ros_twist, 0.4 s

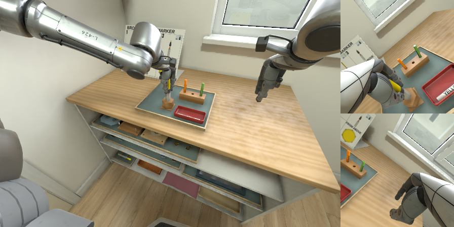R 541 -169 183, 0 0 -100, 99 -16 0, 14, tips 15 29 134, 16 72 136, 7 47 80, -11 43 71. L 614 150 111, -1 2 -100, -98 22 1, 12, tips 16 -35 134, 26 -63 135, 7 -65 135, -11 -45 62. Base. Camera 136 21 416, 72 18 -68, 24 -97 0

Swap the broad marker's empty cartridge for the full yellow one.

right_twist: {linear: {x: 0.000, y: 0.000, z: 0.000}, angular: {x: 0.00, y: 0.00, z: 0.00}}
right_gripper: {position: 0.014}
right_thumb: {thumb_x: 0.000, thumb_y: 0.000, thumb_z: 0.000}
right_index: {index_x: 0.000, index_y: 0.000, index_z: 0.000}
right_middle: {middle_x: 0.000, middle_y: 0.000, middle_z: 0.000}
right_ring: {ring_x: 0.000, ring_y: 0.000, ring_z: 0.000}
left_twist: {linear: {x: 0.000, y: 0.002, z: 0.000}, angular: {x: 0.01, y: -0.01, z: -1.52}}
left_gripper: {position: 0.000}
left_thumb: {thumb_x: 0.000, thumb_y: 0.000, thumb_z: 0.000}
left_index: {index_x: 0.000, index_y: 0.000, index_z: 0.000}
left_middle: {middle_x: 0.000, middle_y: 0.000, middle_z: 0.000}
left_ring: {ring_x: 0.000, ring_y: -0.002, ring_z: -0.002}
cmd_vel: {linear: {x: 0.000, y: 0.000}, angular: {z: 0.000}}
